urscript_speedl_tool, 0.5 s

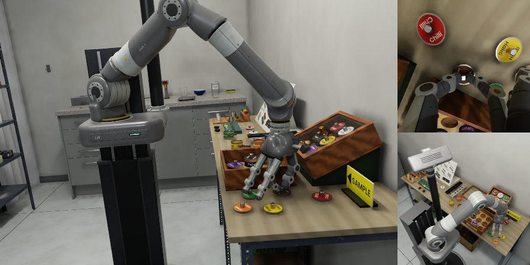R 230 407 934, 0 100 0, -86 0 -50, 7, tips 0 -17 175, 30 118 163, 0 13 177, -30 118 162. Base. Camera 439, -2 23 97, 100 8 0

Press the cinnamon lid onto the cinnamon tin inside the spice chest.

speedl(in_tool([-0.002, 0.001, -0.057, 0.00, 0.00, -0.07]), a=5)
rq_move(255)
set_thumb([0.000, 0.002, 0.001])
set_index([0.000, -0.014, 0.008])
set_middle([0.000, 0.000, 0.000])
set_ring([0.000, -0.024, 0.016])
set_base([0.000, 0.000, 0.000])
